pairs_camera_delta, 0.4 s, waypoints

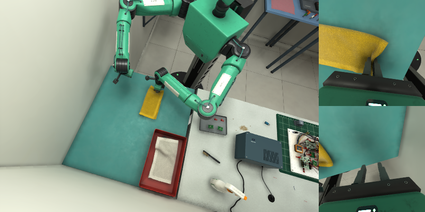R -240 -224 1008, -15 1 99, -93 -35 -14, 36. L -15 -120 1129, -13 44 89, 27 -85 46, 7. Base. Camera 1020, 10 -36 -93

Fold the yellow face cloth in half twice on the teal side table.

R: position x=+0 y=+0 z=+0 rotation rx=+0.1 ry=+0.0 rz=+0.1 | L: position x=-1 y=+3 z=-2 rotation rx=+0.1 ry=+0.0 rz=+0.4 grip=-2 | base forward=+0 left=+0 turn_left=+0.0
